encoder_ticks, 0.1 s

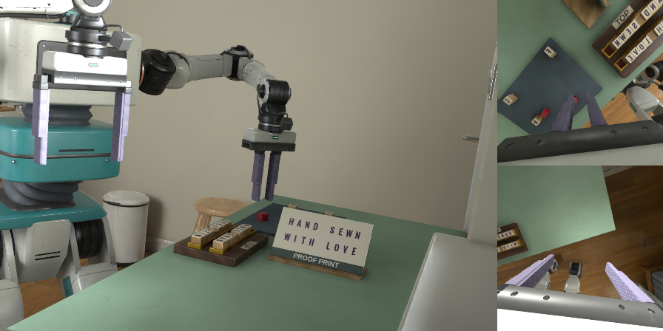R joints 110 37 -91 105 -71 96 -111, 417 -141 227, 0 0 -100, 0 -100 0, 128. L joints 51 103 -59 127 -88 79 13, 289 434 82, 0 -1 -100, -22 -98 1, 28. Torso joints 301. Base. Camera 1331 -632 418, -71 68 -17, 68 73 11
3304,2469,1011,3244,1238,3145,786,128,2627,3217,1374,3490,1051,2947,2201,28,301,0,0,2048

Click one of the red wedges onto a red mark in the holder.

3304,2469,1011,3244,1238,3145,786,128,2643,3296,1315,3426,1080,2900,2287,28,302,0,0,2048
